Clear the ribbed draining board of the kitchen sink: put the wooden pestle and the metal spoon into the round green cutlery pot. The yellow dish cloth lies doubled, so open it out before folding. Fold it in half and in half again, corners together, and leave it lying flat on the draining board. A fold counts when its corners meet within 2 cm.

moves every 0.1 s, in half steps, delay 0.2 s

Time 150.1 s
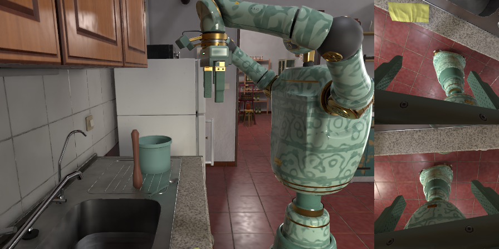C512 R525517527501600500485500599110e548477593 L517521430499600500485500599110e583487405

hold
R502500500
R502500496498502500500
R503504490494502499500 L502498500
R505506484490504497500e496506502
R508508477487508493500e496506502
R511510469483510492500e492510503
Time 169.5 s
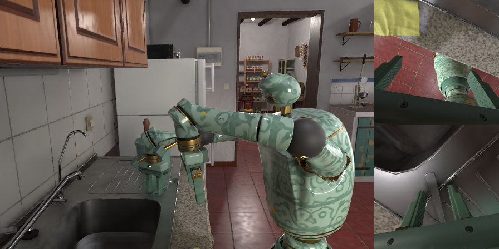C512 R467622501501600499417501555038e518576552 L505586428511599502485500599110e566542401

R498506502
R494506503
hold
R496506502500500502500
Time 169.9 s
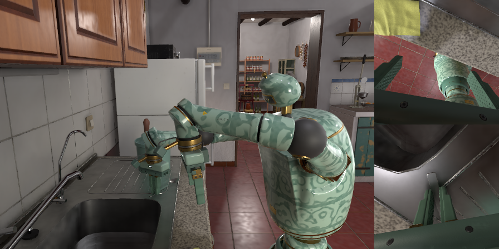C512 R468622501501600500417501555011e518576551 L505586428511599502485500599110e566542401

hold
hold
hold
R496482502500502502500
R496454504498504504500
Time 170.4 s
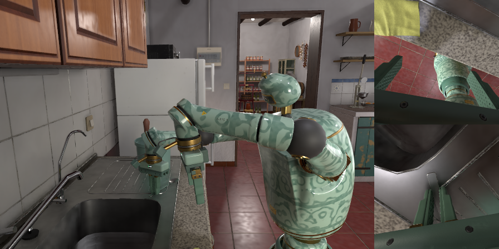C512 R467622501501600500416501555011e518576551 L505586428511599502485500599110e566542401

R499424510494510517500
R504410520489518529500
R505406530484524540500 L502498502
R503406532480528546500
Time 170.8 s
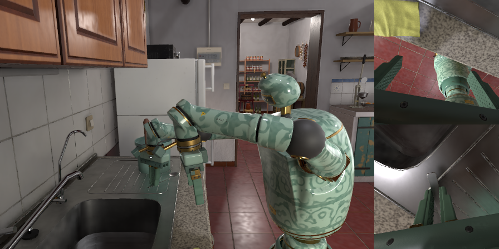C512 R467609503489599496421493561011e515571561 L505586428512599502485500599110e566542401

R503406534478528548500
R503404534478528548500
R503404536480530548500
R503402538480530548500
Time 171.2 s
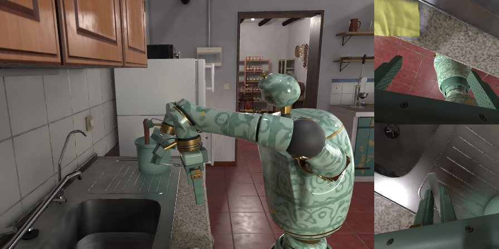C512 R467589510453588489441478578011e515565580 L505586428512599502485500599110e566542401

R506402542478528548500
R507404552478528546500
R506410566478526544500
R507420578480522542500
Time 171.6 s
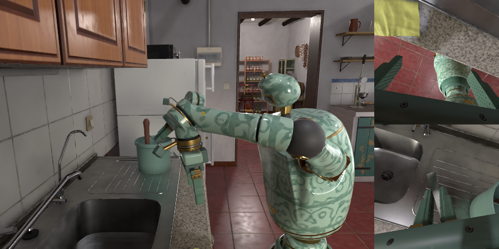C512 R468568519424564491468475591011e518556592 L505586428512599502485500599110e566542401

R508436590481516536500
R509450600483512530500
R508462604484508526500
R508468604484506522500
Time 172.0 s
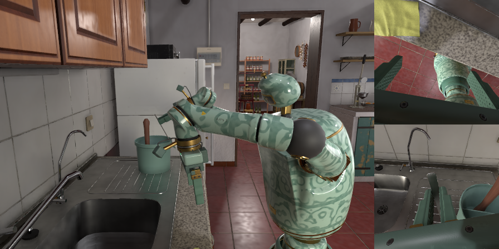C512 R470554537408539494486482597011e524556609 L505586428512599502485500599110e566542401

R508470604486506521500
R505470602486506521500
R489472593484506524500
R469476579484504524500
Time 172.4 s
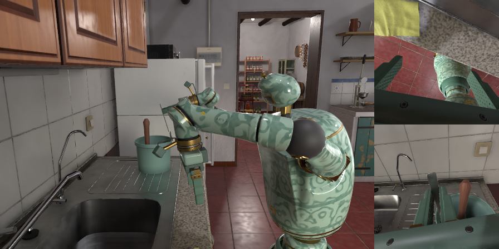C512 R472547559403523495492490599011e535563628 L505586428512599502485500599110e566542401

R454486544486502519500
R451496513491502513500
R468500499495502509500
R488500499
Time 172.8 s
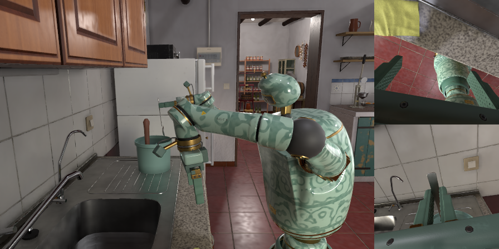C512 R464544570401509495495499600011e540569634 L505586428512599502485500599110e566542401

hold
hold
R502526498
R502556498
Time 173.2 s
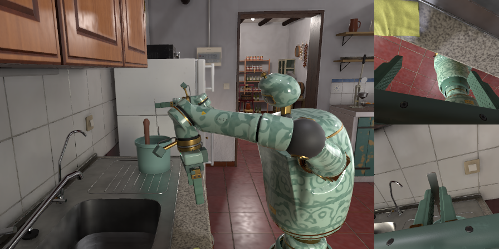C512 R462545570400507496496500600011e540570634 L505586428512599502486500599110e566542401

R502580500
R502592502
R502596500e517532514
R502594500
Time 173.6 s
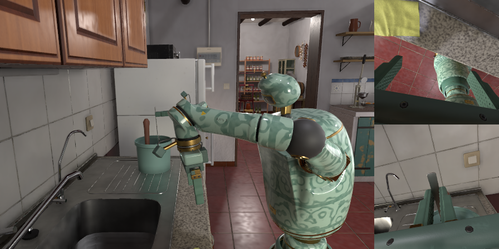C512 R462560570400507496496500600011e542577636 L505586428512599502485500599110e566542401

R504580500500498498500
R502566502
R502548500
R502534500
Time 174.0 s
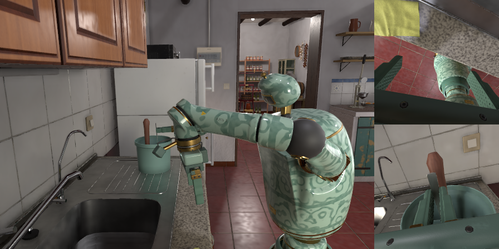C512 R462577570400508495495500600011e546583638 L505586428512599502485500599110e566542401

R502518500
hold
hold
hold
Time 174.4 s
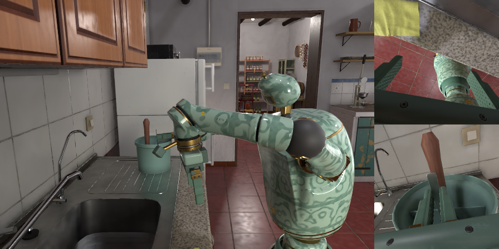C512 R463582570400508495495500600011e546585639 L505586428512599502485500599110e566542401

R500498500500500502521 L502500500500500500460
L502500500500500500460
R502500500500500500500 L502498500500500500460
L500498500500500500472
hold
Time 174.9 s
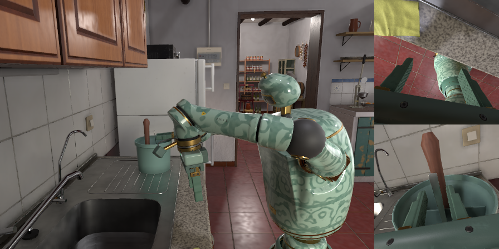C512 R462582570400507495495500600032e546585639 L505586428512599502485500599055e566542401

hold
R514496501 L502502498500504500500
R540492502 L501506494500512502500
R562490500506498495500 L499512488502520502500
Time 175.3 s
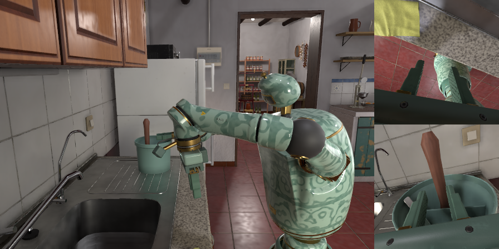C512 R463582570400507495495500600032e547585639 L505586428512599502486500599042e566542401

R574490493519492484500 L498516482502528504500
R565492484530486475500e511462509 L496518480502534504500
R550498477539482466500 L498520478502538504500
R538502474545478464500 L496522476502538504500
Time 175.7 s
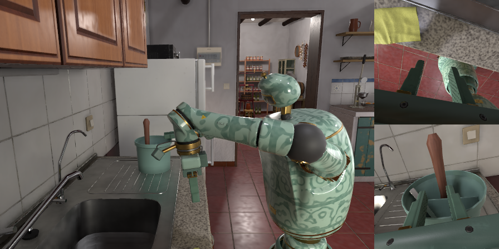C512 R476581569401515492491492599032e550580642 L504589425510599501502499600042e566546399

R530504473547478462500 L496522476502538504500
R526502474545478462500 L496522478502538504500
R524504474545476462500 L496522478502538504500
R526506474542476460500 L496522476502536504500
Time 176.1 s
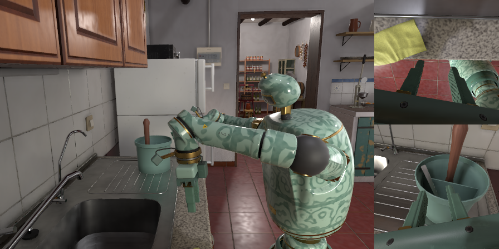C512 R483581563411544487471467590032e545573638 L503593420508600500530497595042e566552396

R528510473540474460500 L496522476502536504500
R529512471539470460500 L496524476502538504500
R529516471537468460500 L496524476502538504500
R531518469533466461500 L496524474500538504500
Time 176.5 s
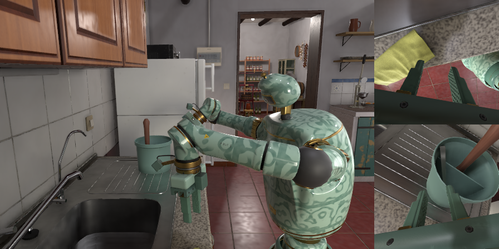C512 R488582558431571489443456569032e537565630 L502598415505600500555497583042e567558393

R533522467529462461500 L495524472500538504500
R535526465524460460500 L496524474500538504500
R537530464520458460500 L496526474500538502500
R537530464518456460500 L496526474500536502500
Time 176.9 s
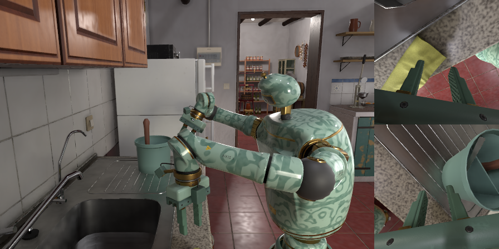C512 R494587551457590492416463541032e530559621 L501604409503600500576498564042e568564391

R537530464518456460500 L496524476500534504500
R533526467517460464500 L496518480500530504500
R528522473513468471500 L499514484500524502500
R519514484508478479500 L499508490500514502500
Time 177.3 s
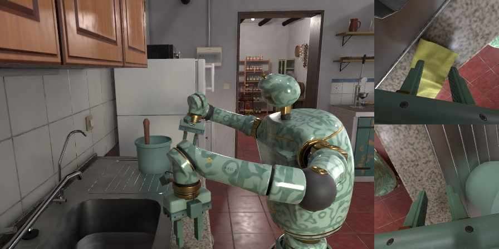C512 R502593543488599496401488507032e524558611 L499609404501600500591499542042e569569390

R510506495 L500504496
R504500500502498498500 L502500500500502500500
hold
hold
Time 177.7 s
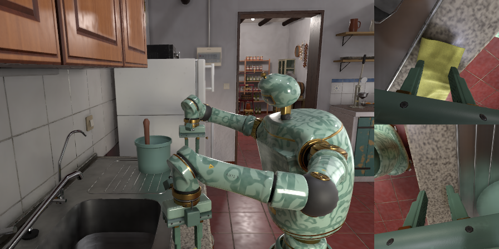C512 R505596540500600500400500494032e522558607 L499611402500600500594500534042e569570390

hold
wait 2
L500496502
hold
L502498500
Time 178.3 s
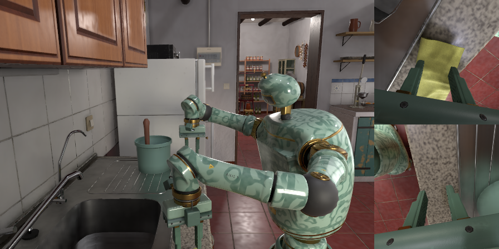C512 R505596540501600500400501494032e522558607 L499611402500600500594500534042e569570390

hold
L502502500
L504518502
L506536501
L506544501
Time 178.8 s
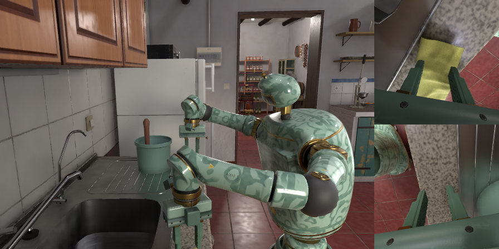C512 R505596540501600500400501494032e522558607 L499611402500600500594500534042e569571390

L504542502
L504534502
L502524500
L502518500
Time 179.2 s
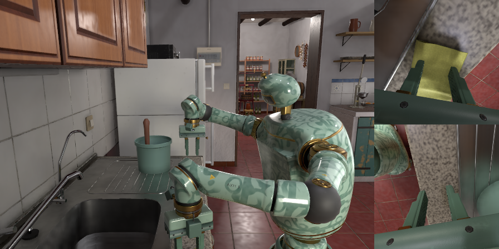C512 R505596540501600500400501494032e522558607 L500620403500600500594500534042e571575389

hold
hold
hold
L502512526500506500500
L503508554500512500500
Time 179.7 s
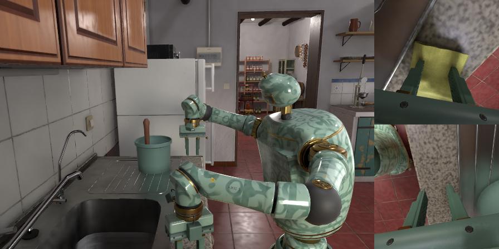C512 R505596540500600500400501494032e522558607 L500620403500600500594500534042e570575389

L501506580500516500500
L501504596500514500500
L499504602500512500500
L500504604500512500500
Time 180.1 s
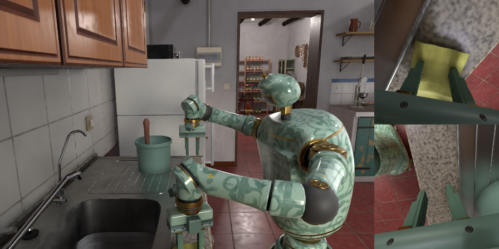C512 R505596540501600500400501494032e522558607 L500620415500600500597500525042e567574391

L500504604502512500500
L502504604502510500500
L502504604500510500500
L502504606500512500500
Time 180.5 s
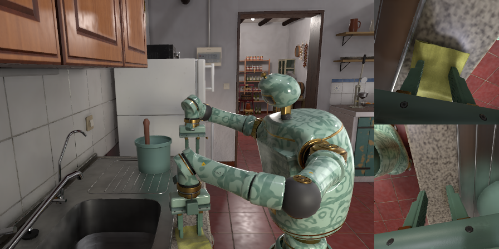C512 R505596540501600500400501494032e522558607 L500620436500600500598500517042e559573397

L500504604502512500500
L500504604502510500500
L502504604500510500500
L502504604500512500500
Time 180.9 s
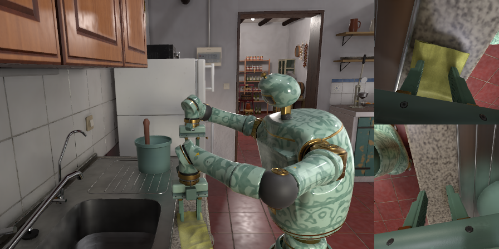C512 R505596540501600500400501494032e522558607 L501620458500600500600500510042e549572407

L500504604500512500500
L499504602502510500500
L500504588502508502500
L500504568500508502500
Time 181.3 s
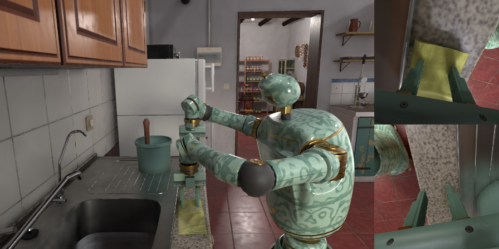C512 R505596540501600500400501494032e522558607 L501620479500600499600500501042e540570421

L502504540
L501504516
hold
hold
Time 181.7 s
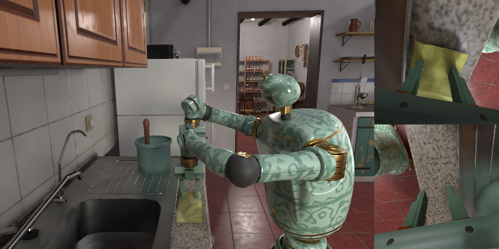C512 R505596540501600500400501494032e522558607 L501620491500600500600500497042e537570428

R502504476 L502478498500500500490
R505510447500502500500 L503456490
R513522422500504500500 L508452459
R518532408500506500500e475516424 L517466428
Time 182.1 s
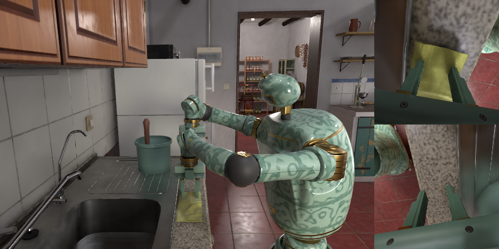C512 R505597535501600500400501494032e521558603 L501616490500600500600500497032e538567428

R519536402498508502500e476524414 L524482407
R521538402498508502500 L527494401
R521538404498508500500 L527498399500502498500
R519536406498506500500 L525498403
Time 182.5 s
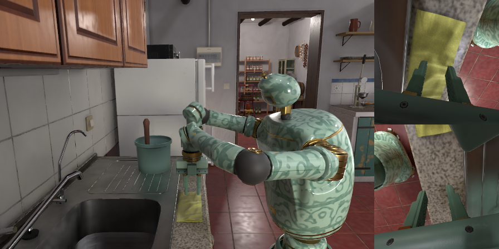C512 R508603517500600500400500499032e516561585 L504612475499600500600501497032e546565413

R517532420498506500500 L523500418
R513524441 L517500440
R507512469 L509498469
hold
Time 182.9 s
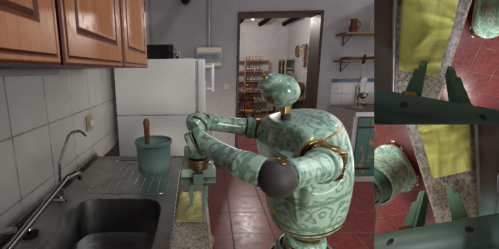C512 R511610499501600500400501504032e515564569 L509612456500600500600500496032e556567400

L502500500500500500500
hold
hold
R496518498 L498514502
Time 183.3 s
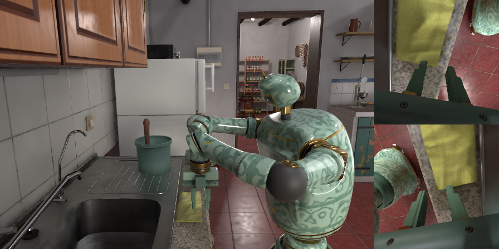C512 R511611497501600500400501504032e515565568 L509612454500600500600500496032e557567399

R490538499500498500500 L496530502500498500500
R490546499e496542496 L494536501500496500500
R492540499500498502500e498538498 L496532500
R496530500 L500524500e498524500
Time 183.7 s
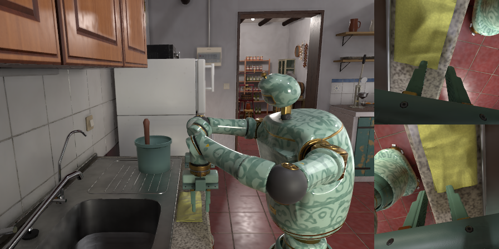C512 R510617496501600500400501503032e514570568 L509616454500600500600500497032e556570399

R500522500 L502518502
hold
R502506500 L502504500
hold
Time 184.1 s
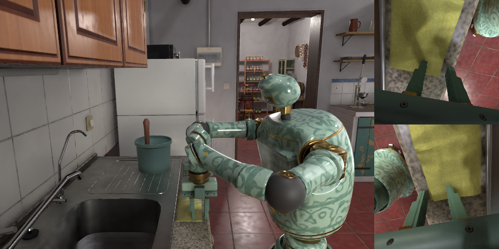C512 R509622496499600500400499502032e514574568 L508620454500600500600500498032e556573399

hold
R500504500500500498468 L500502500500500498468
R500502500
hold
hold
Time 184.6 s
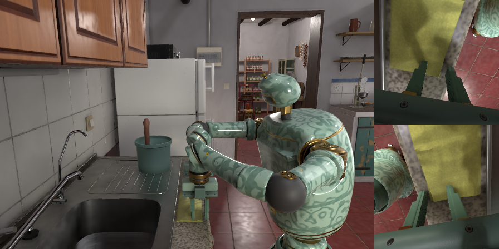C512 R509622496499600500400499502008e514573568 L508620454500600500600500498007e556573400

hold
hold
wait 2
R498480502 L498478500
R490448501502500500500 L490448499498500500500
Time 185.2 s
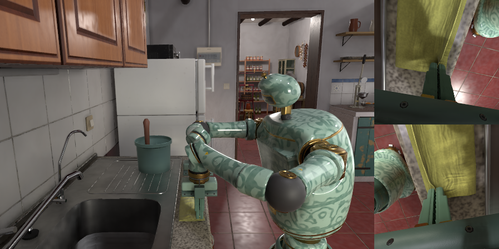C512 R509621496500600500400500502002e514574568 L508619454500600500600500498002e556573400

R474418500501500506500 L472420501499500508500
R458406502499500514500 L456406500499500514500
R444404501500500518500 L440402502500500518500
R432408500500500520500 L430408500500500520500
